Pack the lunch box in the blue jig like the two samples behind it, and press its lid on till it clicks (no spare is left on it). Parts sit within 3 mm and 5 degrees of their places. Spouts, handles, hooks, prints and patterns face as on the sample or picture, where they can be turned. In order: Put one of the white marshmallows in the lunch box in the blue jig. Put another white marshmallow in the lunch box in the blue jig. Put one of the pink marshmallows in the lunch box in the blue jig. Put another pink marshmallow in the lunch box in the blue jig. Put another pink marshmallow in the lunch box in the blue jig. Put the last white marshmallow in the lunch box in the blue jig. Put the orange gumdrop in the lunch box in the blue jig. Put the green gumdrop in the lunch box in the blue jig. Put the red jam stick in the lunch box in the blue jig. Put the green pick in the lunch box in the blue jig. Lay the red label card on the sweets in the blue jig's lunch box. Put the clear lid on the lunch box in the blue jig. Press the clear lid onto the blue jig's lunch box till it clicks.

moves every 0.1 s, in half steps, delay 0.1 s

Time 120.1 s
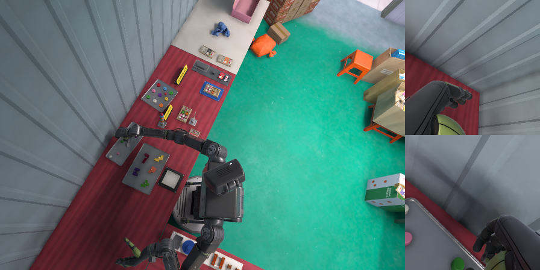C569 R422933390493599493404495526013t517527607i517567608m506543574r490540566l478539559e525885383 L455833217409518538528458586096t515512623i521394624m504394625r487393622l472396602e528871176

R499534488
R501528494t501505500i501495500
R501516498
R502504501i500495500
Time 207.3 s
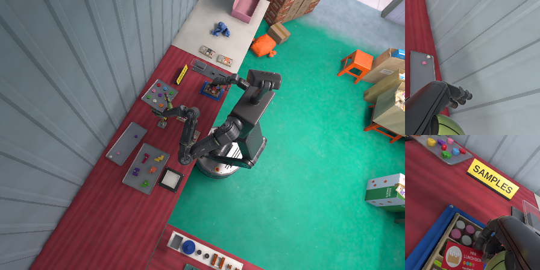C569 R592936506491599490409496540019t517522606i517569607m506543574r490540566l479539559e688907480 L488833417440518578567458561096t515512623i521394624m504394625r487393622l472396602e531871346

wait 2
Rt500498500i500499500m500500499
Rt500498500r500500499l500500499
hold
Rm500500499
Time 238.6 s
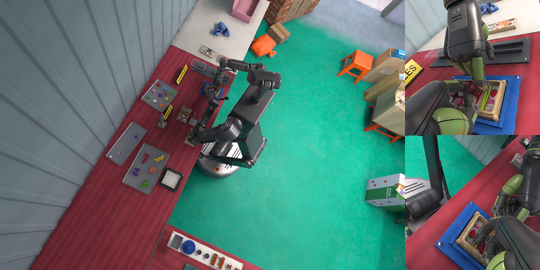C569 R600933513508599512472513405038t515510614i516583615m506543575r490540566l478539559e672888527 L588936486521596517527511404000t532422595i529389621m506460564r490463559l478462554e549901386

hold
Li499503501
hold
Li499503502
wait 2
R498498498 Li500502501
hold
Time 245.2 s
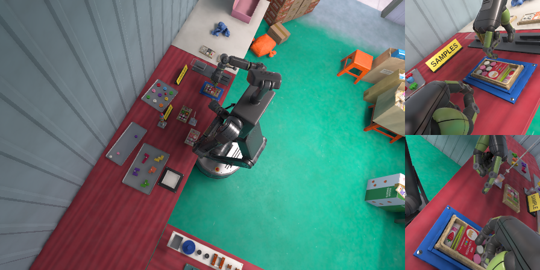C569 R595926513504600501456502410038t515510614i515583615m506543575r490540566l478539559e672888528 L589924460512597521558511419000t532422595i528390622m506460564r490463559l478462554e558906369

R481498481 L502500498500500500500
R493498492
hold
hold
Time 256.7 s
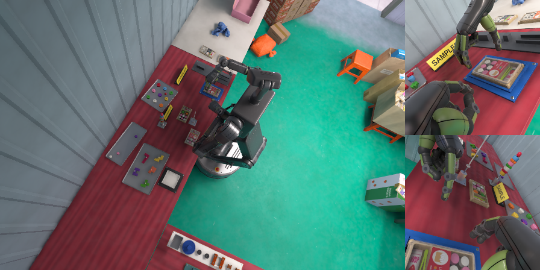C569 R582924505496599489431489428084t514497624i524596625m506596625r490540566l479539559e669895521 L590924460511597521559511420000t532422595i528390622m506460564r490463559l478462554e559906369

Rt501501500
Rt517510502i500508498m500504500r500500501
Rt546536495i501521493m500514499r499500517l500498505
Rt557562478i502533484m499535494r496527549l496507528
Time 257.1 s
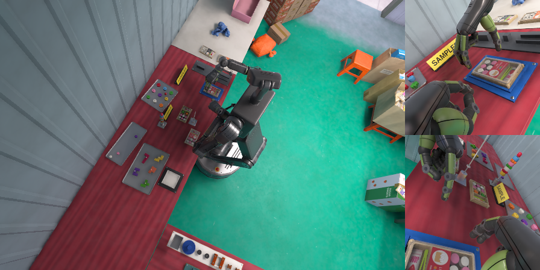C569 R582924505497599489431489428083t518499625i524597625m506597625r490540566l479539559e669895522 L590924460511597521559511420000t532422595i528390622m506460564r490463559l478462554e559906369

Rt538580459i503539474m498544485r490578547l488540544
Rt499575454i502526480m498537482r493598516l477575525
Rt483548469i501514487m499518487r496575487l482572501
Rt487519488i500503497m500510491l495546483
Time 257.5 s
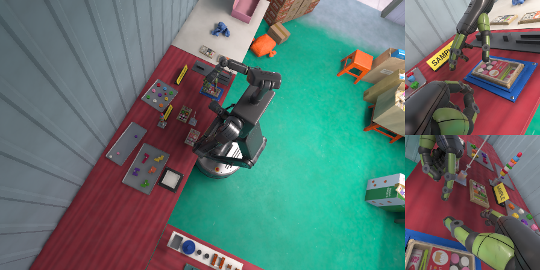C569 R582924505497599489432489428053t578568597i526635605m505637616r484587622l469557599e669895522 L590924460511597521559511420000t532422595i528390622m506460564r490463559l478462554e559906369

Rt495501501i496490510m500497502l500512491
Rt497487510i490461527m499461518r501481512l502498502
Rt487473512i491429529m500412507r504430513l506464515
Rt476461507i495422516m501406470r507405479l515430498
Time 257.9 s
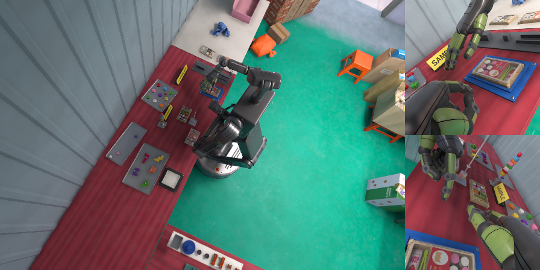C569 R582924505496599489432489428028t561599578i525637604m505647609r483639603l459617590e669895522 L590924460511597521559511420000t532422595i528390622m506460564r490463559l478462554e559906369

Rt468458495i499447503m502437450r506426453l516430470
Rt476471493i500477497r504469453l506458457
Rt486483494l504488470
Ri500496499r500500492l504499490
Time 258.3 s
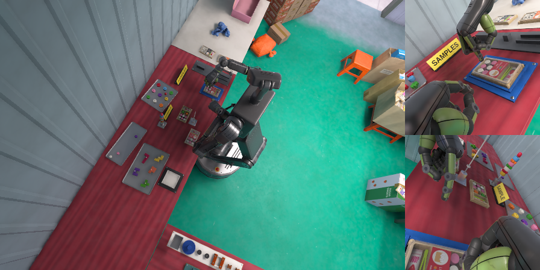C569 R582924505496599489432489428000t529552584i517555627m506544578r490540574l474539571e669895522 L590924460511597521559511420000t532422595i528390622m506460564r490463559l478462554e559906369

R502498498500502500500i500496499m500500499l502500497
R508502495496510502500t498498499i500496499
R516506495492518503500
R518508495490524505500
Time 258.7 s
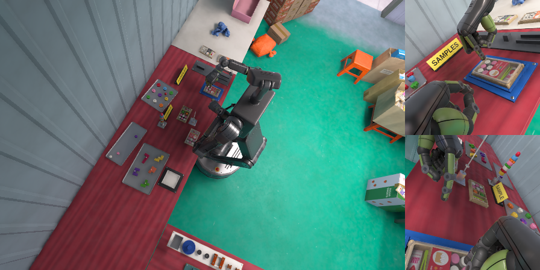C569 R582924505496599488429488430000t523546581i517550625m506544575r490540566l478539560e671895521 L590924460511597521559511420000t532422595i528390622m506460564r490463559l478462554e559906369

R516508495490524505500
R516512495490522505500
R516514495492520505500
R510516495
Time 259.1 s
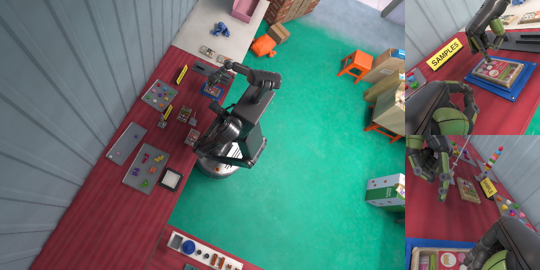C569 R586926505491598482420482443000t522544581i517548625m506544575r490540566l478539560e680896516 L590924460511597521559511420000t532422595i528390622m506460564r490463559l478462554e559906369

R504516496
R500516498500500500500
R500514498
R500512498
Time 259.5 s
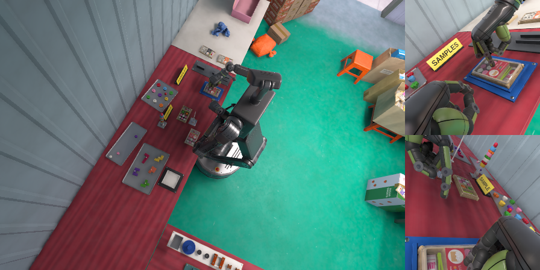C569 R587930504488597480417479449000t522544581i517548625m506544575r490540566l478539560e684896513 L590924459511597521559511420000t532422595i528390622m506460564r490463559l478462554e559906369

R500512498
R502516498
R502522500
R502526500
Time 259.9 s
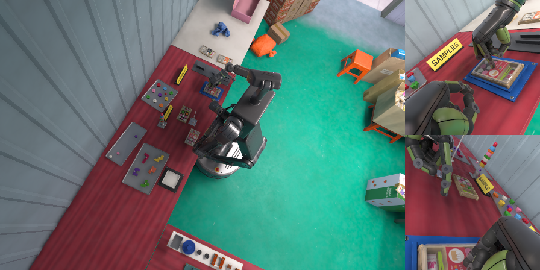C569 R587931504487597480417478449000t522544581i517547624m506544575r490540566l478539560e684897512 L590924459511597521559511420000t532422595i528390622m506460564r490463559l478462554e559906369

R502532500i500502501
hold
R504530500i499504501
Ri499503501
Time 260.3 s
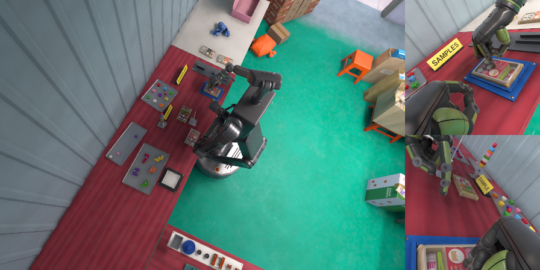C569 R587932504486597480417477449000t522544580i518545624m506544575r490540566l478539560e683897512 L590924459511597521559511420000t532422595i528390622m506460564r490463559l478462554e559906369

Ri499504501
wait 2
R502496498502500498500
R504464498i499505502
R506442502500504504500
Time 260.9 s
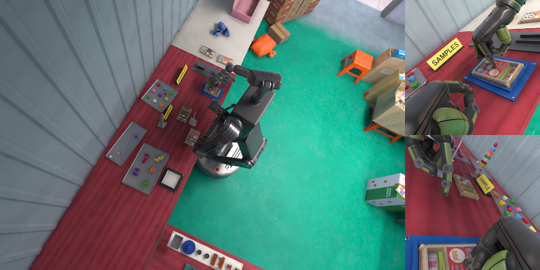C569 R587931503486597480417478449000t521544580i517546624m506544575r490540566l478539560e684897512 L590924459511597521559511420000t532422595i528390622m506460564r490463559l478462554e559906369

R516442507500508506500i500502501e526484500
R533450512501512510500e547482485
R545454517501518514500i500499500e568478471
R558458522501524516500e581476451
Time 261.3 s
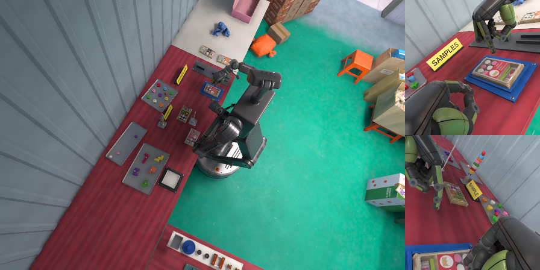C569 R592919506479596482415473455000t522544580i517549625m506544575r490540566l478539560e690893512 L590924460511597521559511420000t532422595i528390622m506460564r490463559l478462554e559906369

R564460526501526518500
R556468522503520514500
R541478517503512508500
R519488509500506504500
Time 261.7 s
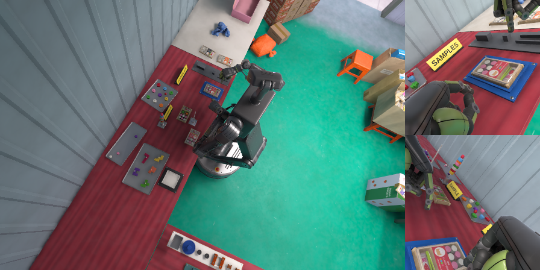C569 R604911512466593488412464469000t522544580i517547624m506544575r490540566l478539560e706888500 L590924459511597521559511420000t532422595i528390622m506460564r490463559l478462554e559906369

hold
hold
hold
hold
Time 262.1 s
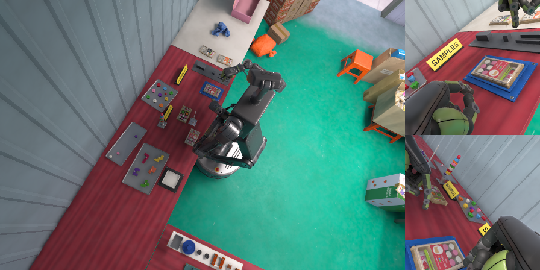C569 R605910512465593488412463471000t522544580i517547624m506544575r490540566l478539560e708888497 L590924459511597521559511420000t532422595i528390622m506460564r490463559l478462554e559906369

R500498498
Rt499500502i500504501
Rt499499517i498518504m500501511r500499505l500500501
Rt496482537i498537504m499509531r500501524l501497514
Rt495454541i503551501m498537547r498527550l499510538
Rt495449526i503538498m498559538r497554550l494542546
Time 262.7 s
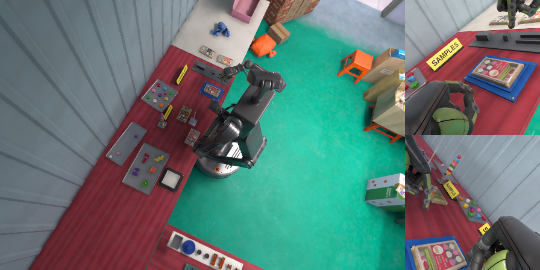C569 R605910512465593488412463471000t520542598i516562628m506544588r490539574l478537563e708888497 L590924459511597521559511420000t532422595i528390622m506460564r490463559l478462554e559906369

Rt497461507i504525496m499553519r497564529l493563529
Rt499482498i503512497r500537508l496555505
Rt500493498r501518498l500524495
Ri501503499m500503499r501507498l500510495
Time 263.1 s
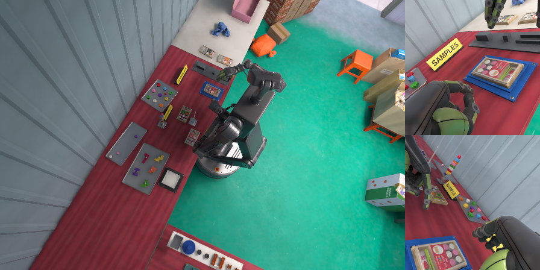C569 R605910512465593488412463471096t515491624i520603625m504604626r487600623l472594607e708888497 L590924459511597521559511420000t532422595i528390622m506460564r490463559l478462554e559906369

hold
Rt500499500
Rl499504498
hold
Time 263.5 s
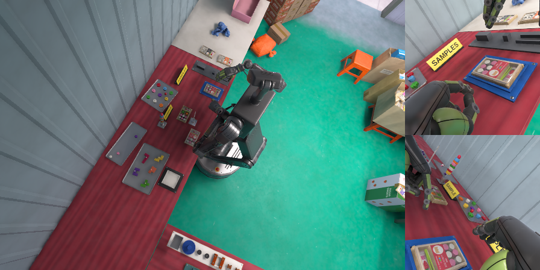C569 R605910512465593488412463471096t515488623i521605624m504606625r488606622l472602604e708888497 L590924459511597521559511420000t532422595i528390622m506460564r490463559l478462554e559906369

hold
hold
hold
hold
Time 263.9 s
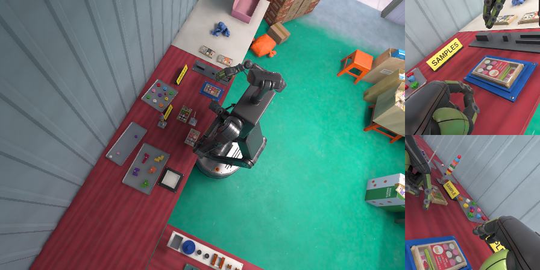C569 R605910512465593488412463471096t515488623i521605624m504607625r488606621l472604602e708888497 L590924459511597521559511420000t532422595i528390622m506460564r490463559l478462554e559906369

hold
hold
hold
hold
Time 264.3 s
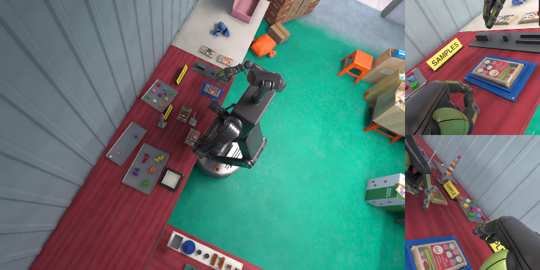C569 R605910512465593488412463471096t515488623i521605624m504607625r488606621l472604602e708888497 L590924459511597521559511420000t532422595i528390622m506460564r490463559l478462554e559906369

done
